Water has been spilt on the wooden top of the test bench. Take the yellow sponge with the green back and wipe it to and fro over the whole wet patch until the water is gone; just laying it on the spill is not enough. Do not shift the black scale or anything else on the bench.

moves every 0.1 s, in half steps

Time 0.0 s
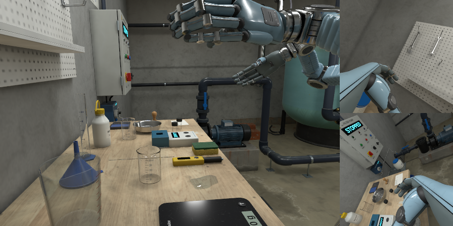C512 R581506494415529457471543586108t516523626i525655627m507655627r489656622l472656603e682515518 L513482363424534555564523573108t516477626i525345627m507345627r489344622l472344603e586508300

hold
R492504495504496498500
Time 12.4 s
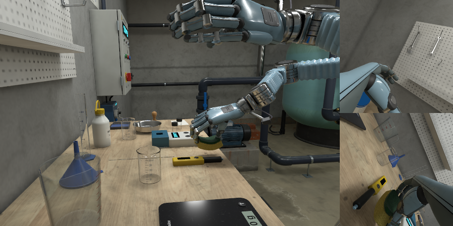C512 R534566447489591541401494486075t516540627i525632627m506632627r489626622l472628606e625507490 L513482363424534555564523573108t516477626i525345627m507345627r489344622l472344603e586508300

R497534566502520500500
R499552550
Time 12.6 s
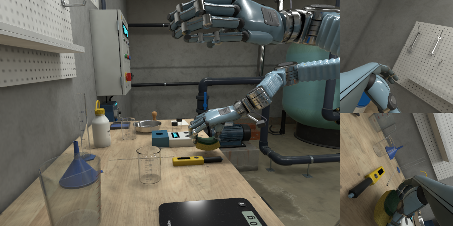C512 R534570454491590542401495491075t516540627i525632627m506632627r489626622l472628606e626509491 L513482363424534555564523573108t516477626i525345627m507345627r489344622l472344603e586508300

R501552528
R501540510
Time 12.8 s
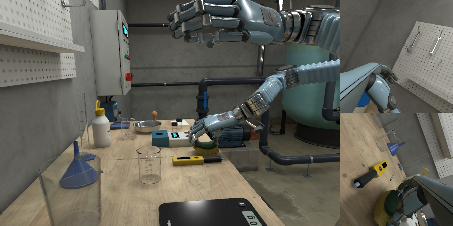C512 R534575457491590542401494491075t516540627i525632627m506632627r489626622l472628606e628512492 L513482363424534555564523573108t516477626i525345627m507345627r489344622l472344603e586508300

R500522500
hold
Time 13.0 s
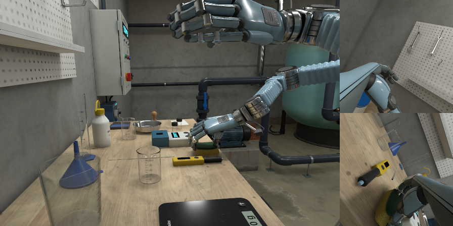C512 R534577456491590542401494491075t516540627i525632627m506632627r489626622l472628606e628514491 L513482363424534555564523573108t516477626i525345627m507345627r489344622l472344603e586508300

hold
hold
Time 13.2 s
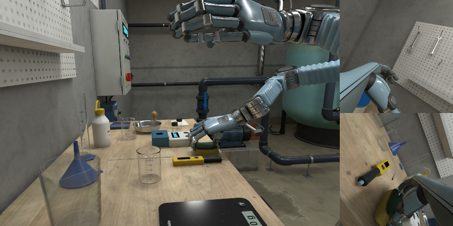C512 R534577457491590542401494491075t516540627i525632627m506632627r489626622l472628606e628514491 L513482363424534555564523573108t516477626i525345627m507345627r489344622l472344603e586508300

R502500500
R502498500t500496501i500504501m500504501r500507501l500507502
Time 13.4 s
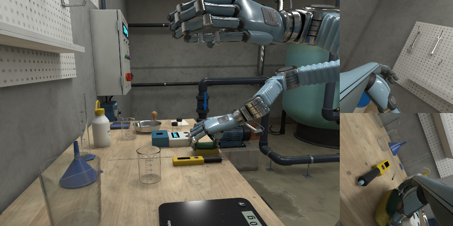C512 R534577457491590542401494491076t516540627i525633627m506632627r489626622l472629606e628514491 L513482363424534555564523573108t516477626i525345627m507345627r489344622l472344603e586508300

R504496500t500488501i500513501m500515501r500520502l500520501
R504496500t500486499i500519500m500518499r500525500l499527494
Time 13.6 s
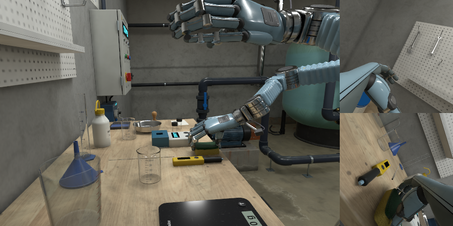C512 R534577457491590542401495491088t516535628i525639628m507639628r489636624l472639608e628514492 L513482363424534555564523573108t516477626i525345627m507345627r489344622l472344603e586508300

R504492500t500485497i500516499m500517499r500516498
R504484498i500510499r500510498l501505498
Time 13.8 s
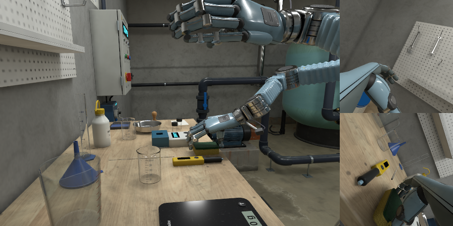C512 R535576457491590542401494491108t516523626i525654627m507654627r489651623l471657602e628513492 L513482363424534555564523573108t516477626i525345627m507345627r489344622l472344603e586508300

R502468498t500496499i500503500m500504500l501499501
R502452500l501499501
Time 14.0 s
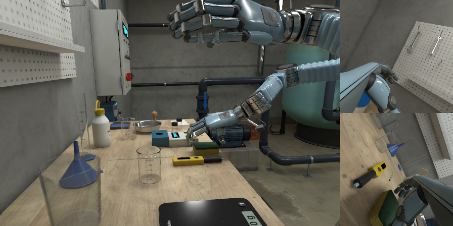C512 R535572456491590542401494491108t516521626i525656627m507656627r489655622l472655603e628511493 L513482363424534555564523573108t516477626i525345627m507345627r489344622l472344603e586508300

R506432501r500501500
R512420499e507452513
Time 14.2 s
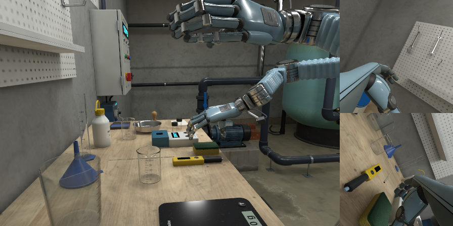C512 R535564456491590542401494491108t516523627i525655628m507656627r489656622l472656603e628506494 L513482363424534555564523573108t516477626i525345627m507345627r489344622l472344603e586508300

R520418498t500499500e514452518
R526424497t500499500
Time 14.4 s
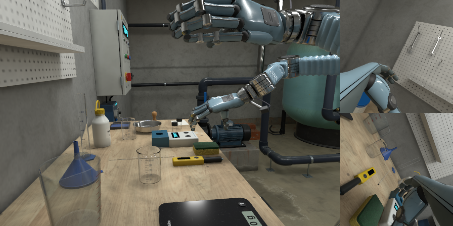C512 R538555456491590542401494491108t516522627i525655628m507656627r489656622l472656603e630501496 L513482363424534555564523573108t516477626i525345627m507345627r489344622l472344603e586508300

R524440496
R518460498
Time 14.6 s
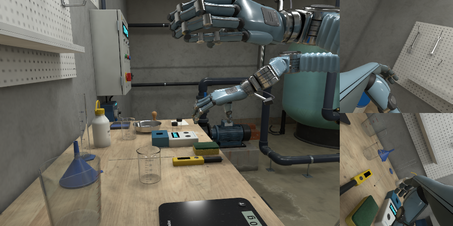C512 R540549456491590542401494491108t516522627i525655628m507656627r489656622l472656603e631497497 L513482363424534555564523573108t516477626i525345627m507345627r489344622l472344603e586508300

R510480499
R504492500
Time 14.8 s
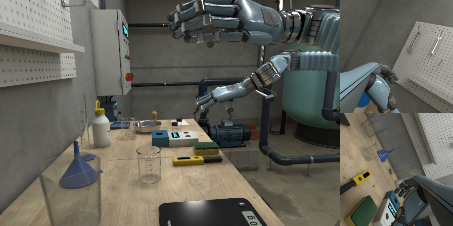C512 R541547456491590542401494491108t516522627i525655628m507656627r489656622l472656603e632495497 L513482363424534555564523573108t516477626i525345627m507345627r489344622l472344603e586508300

hold
hold
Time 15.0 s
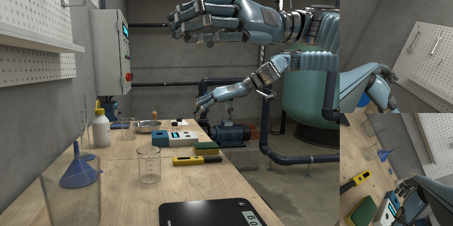C512 R541547456491590542401494491108t516522627i525655628m507656627r489656622l472656603e632495497 L513482363424534555564523573108t516477626i525345627m507345627r489344622l472344603e586508300

hold
hold
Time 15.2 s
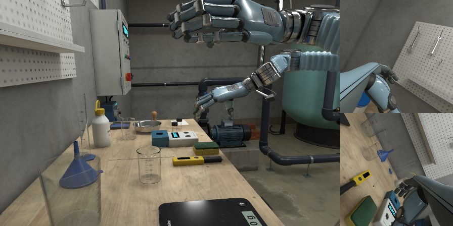C512 R541547456491590542401494491108t516522627i525655628m507656627r489656622l472656603e632495497 L513482363424534555564523573108t516477626i525345627m507345627r489344622l472344603e586508300

hold
hold
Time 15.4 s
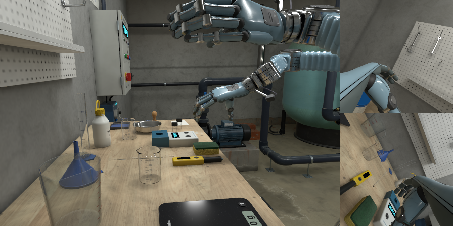C512 R541547456491590542401494491108t516522627i525655628m507656627r489656622l472656603e632495497 L513482363424534555564523573108t516477626i525345627m507345627r489344622l472344603e586508300

hold
hold
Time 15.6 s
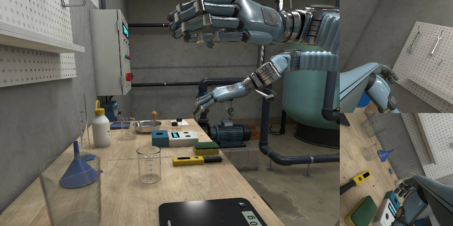C512 R541547456491590542401494491108t516522627i525655628m507656627r489656622l472656603e632495497 L513482363424534555564523573108t516477626i525345627m507345627r489344622l472344603e586508300

hold
hold
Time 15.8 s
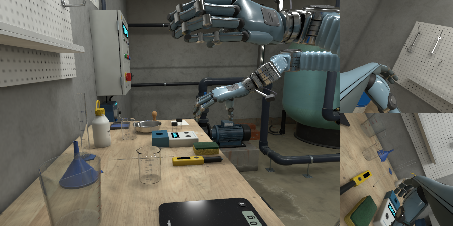C512 R541547456491590542401494491108t516522627i525655628m507656627r489656622l472656603e632495497 L513482363424534555564523573108t516477626i525345627m507345627r489344622l472344603e586508300

hold
hold
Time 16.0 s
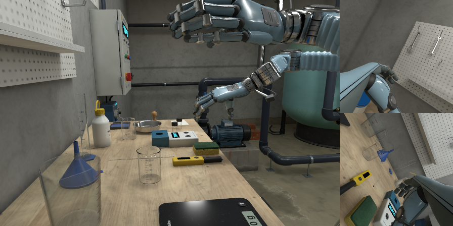C512 R541547456491590542401494491108t516522627i525655628m507656627r489656622l472656603e632495497 L513482363424534555564523573108t516477626i525345627m507345627r489344622l472344603e586508300

hold
hold
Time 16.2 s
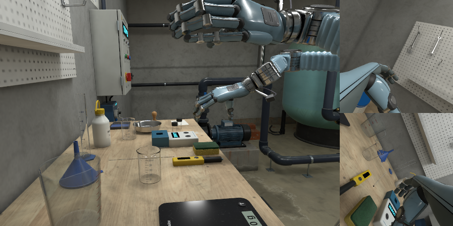C512 R541547456491590542401494491108t516522627i525655628m507656627r489656622l472656603e632495497 L513482363424534555564523573108t516477626i525345627m507345627r489344622l472344603e586508300

hold
hold
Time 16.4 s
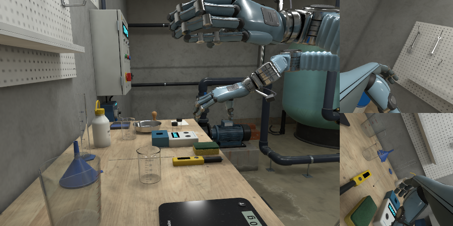C512 R541547456491590542401494491108t516522627i525655628m507656627r489656622l472656603e632495497 L513482363424534555564523573108t516477626i525345627m507345627r489344622l472344603e586508300

hold
hold
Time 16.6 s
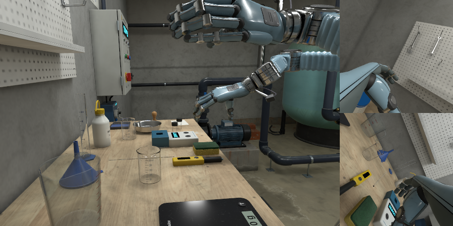C512 R541547456491590542401494491108t516522627i525655628m507656627r489656622l472656603e632495497 L513482363424534555564523573108t516477626i525345627m507345627r489344622l472344603e586508300

hold
hold
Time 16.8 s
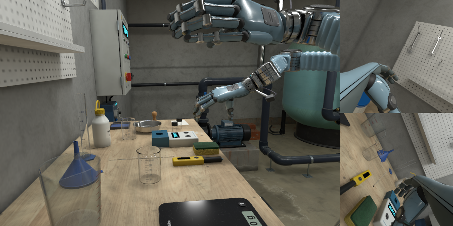C512 R541547456491590542401494491108t516522627i525655628m507656627r489656622l472656603e632495497 L513482363424534555564523573108t516477626i525345627m507345627r489344622l472344603e586508300

hold
hold
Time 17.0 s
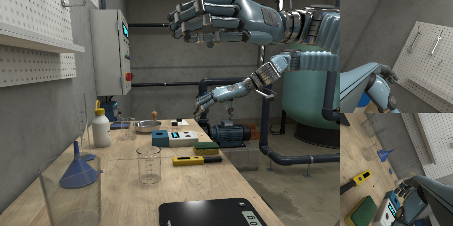C512 R541547456491590542401494491108t516522627i525655628m507656627r489656622l472656603e632495497 L513482363424534555564523573108t516477626i525345627m507345627r489344622l472344603e586508300

hold
hold
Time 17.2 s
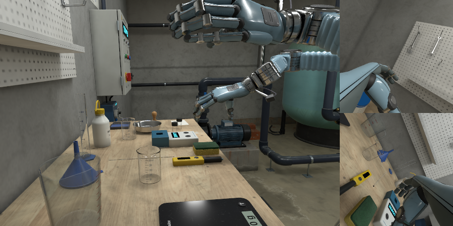C512 R541547456491590542401494491108t516522627i525655628m507656627r489656622l472656603e632495497 L513482363424534555564523573108t516477626i525345627m507345627r489344622l472344603e586508300

hold
hold
